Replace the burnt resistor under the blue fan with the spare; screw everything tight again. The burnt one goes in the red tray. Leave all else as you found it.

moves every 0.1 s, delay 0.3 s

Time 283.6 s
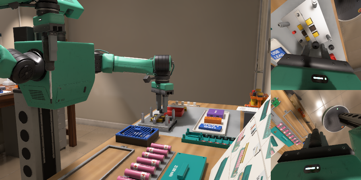C509 R436506428500600500429500570029e359478384 L529567507500600500473500596036e539522599

L500499501500560499500e501494501
L500499501500560499500
L499499501500556500500
L499499501500534500500
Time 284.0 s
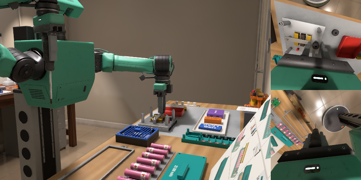C509 R436506428500600500429500570029e359478384 L529567507500600500558500581036e539520599

L500499501500512500465
hold
L499499501
hold
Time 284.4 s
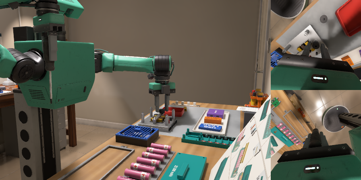C509 R436506428500600500429500570029e359478384 L529567507500600500595500531036e539520599

L499499501499495500500
L499499501499475500500
L499499501500453500500
L499499501500443500500e500502498
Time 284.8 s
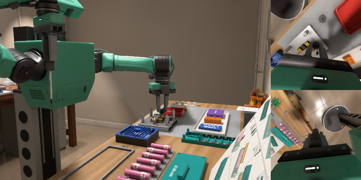C509 R436506428500600500429500570029e359478384 L529567507500600500595500530024e539520600

L499499501500441500500
L499499501500440500500
L499499501500440500500e500502499
L499499501500441500500
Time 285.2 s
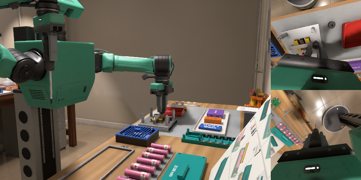C509 R436506428500600500429500570029e359478384 L529567507500600500563500577024e539521599

L499499501500441500500
L499499501499441500500e500501501
L499499501499440500500
L499499501499440500500
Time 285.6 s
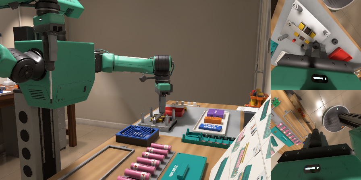C509 R436506428500600500429500570029e359478384 L529566507500600501479500598024e539522599

L499499501499441500500
L499499501499441500500
L499499501499440500500e500502501
L499499501499440500500
